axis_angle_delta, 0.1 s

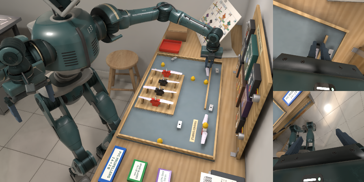R 280 -302 1059, 0 0 -100, 4 -100 0, 110. L 408 628 805, -10 14 -98, 85 52 -1, 15. Base. Camera 910 -468 1589, -54 54 -65, 73 69 -3

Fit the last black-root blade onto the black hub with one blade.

right position: 0.0 0.0 0.0
left position: 0.0 0.0 0.0; gripper: 0.0
base: 0.0 0.0 0.0
